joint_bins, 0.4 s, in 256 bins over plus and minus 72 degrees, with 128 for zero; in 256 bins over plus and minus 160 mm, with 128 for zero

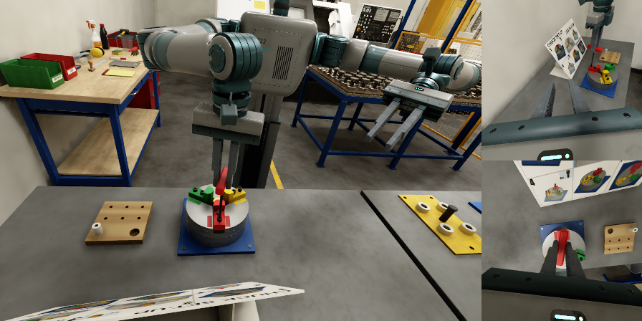R joints 88 15 -78 63 -97 99 51, 747 -90 237, 0 0 -100, -6 -100 0, 17. L joints 87 69 -80 119 -96 40 10, 658 247 353, 61 -57 -54, -68 -73 0, 32. Torso joints 819. Base. Camera 1147 -49 567, -83 -2 -56, -10 99 12

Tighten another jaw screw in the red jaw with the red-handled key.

129 128 125 127 130 127 44 0 128 128 128 128 128 128 128 65 128 128 128 128
